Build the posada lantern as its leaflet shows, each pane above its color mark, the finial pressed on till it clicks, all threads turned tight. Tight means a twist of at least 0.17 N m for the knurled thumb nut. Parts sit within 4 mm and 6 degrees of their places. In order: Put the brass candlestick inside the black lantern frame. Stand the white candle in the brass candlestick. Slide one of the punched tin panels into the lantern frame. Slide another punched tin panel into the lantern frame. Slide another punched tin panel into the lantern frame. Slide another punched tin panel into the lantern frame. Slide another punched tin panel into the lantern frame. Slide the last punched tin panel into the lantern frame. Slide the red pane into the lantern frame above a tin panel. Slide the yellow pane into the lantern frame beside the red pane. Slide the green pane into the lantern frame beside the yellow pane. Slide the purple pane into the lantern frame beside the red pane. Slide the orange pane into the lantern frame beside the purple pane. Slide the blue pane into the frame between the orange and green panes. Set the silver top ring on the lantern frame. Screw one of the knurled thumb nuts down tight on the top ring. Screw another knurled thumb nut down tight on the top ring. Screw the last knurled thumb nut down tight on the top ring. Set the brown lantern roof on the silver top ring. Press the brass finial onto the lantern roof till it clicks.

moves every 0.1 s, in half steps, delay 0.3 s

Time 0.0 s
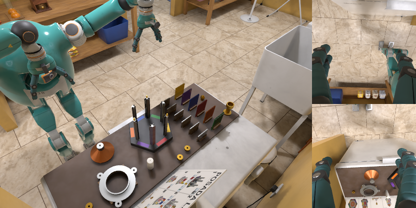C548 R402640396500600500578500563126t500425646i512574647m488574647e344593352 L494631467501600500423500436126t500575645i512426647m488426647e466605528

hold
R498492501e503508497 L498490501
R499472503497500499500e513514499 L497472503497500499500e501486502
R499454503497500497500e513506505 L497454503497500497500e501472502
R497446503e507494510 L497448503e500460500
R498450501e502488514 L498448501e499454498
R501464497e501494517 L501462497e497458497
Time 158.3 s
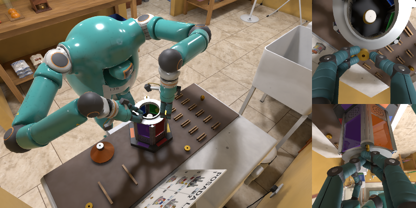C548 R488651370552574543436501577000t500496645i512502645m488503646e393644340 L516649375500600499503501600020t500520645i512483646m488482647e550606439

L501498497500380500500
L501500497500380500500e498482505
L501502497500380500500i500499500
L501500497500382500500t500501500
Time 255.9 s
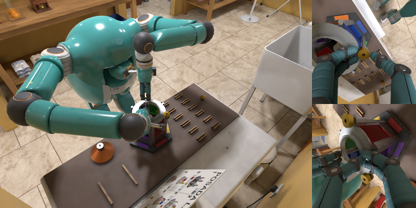C548 R495653365513574566487568427000t500495644i512503646m488504645e415608341 L495649399500600499479501598024t500521646i512480646m488481646e553602444

L499500498501384502500
R500508500 L501500497500384500500
L501500497500384500500e493470510
L502500499500384500500
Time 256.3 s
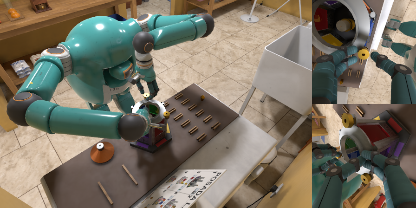C548 R495653365513574566487567427000t500495644i512503646m488504645e415608341 L495649399500600499412500548026t500522646i512479647m488479646e552597446

L502500499500384500500
L502500499500384500500
L501500497500384500500e490468511
Re503496501 L501500497500384500500
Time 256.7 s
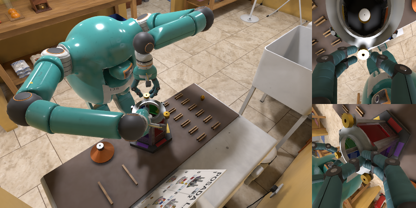C548 R495653365512574566487567427000t500495644i512503646m488504645e415607341 L495649398500600499407499464026t500522646i512479647m488479646e551591448

L502500499500384500500
L502500499500384500500
L501502502500384500500
L502500499500384500500
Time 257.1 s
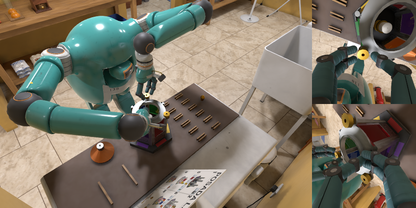C548 R495653365512574566487567427000t500495644i512503646m488504645e415607341 L495648398500600499467499406026t500522646i512479647m488479646e548584450

L502500499500384500500e483468512
L502500499500384500500
L501500502500384500500
Rt500505499 L501500502500384500500
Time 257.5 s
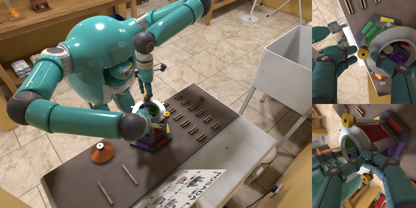C548 R495653365512574566487567427000t500495644i512503646m488504645e415607341 L495649398500600499550500413026t500522646i512479647m488479646e545578452

L500502500500384500500e474464512
L500504500500384500500
Rt500505498 L501504502500392500500
L501504502500432500500
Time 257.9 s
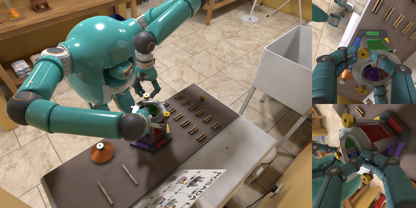C548 R495653365512574566487568427000t500495644i512503646m488504645e415607341 L495649398500600499598500482026t500522646i512479647m488479646e540571455

hold
hold
L501500497500500500500
Lt500495500i500505500m500504500
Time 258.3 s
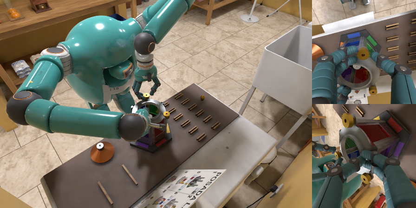C548 R495653365512574566487568427000t500495645i512503646m488504645e415607341 L495650399500600499590500543026t500522646i512479647m488479646e537567456

L500500500500502500500m500505500
L500500500500504500500t500495500i500506500
L500500500500508500500t500495500i500506500m500505500
L502500499500512500500t500500499i500501499m500505500
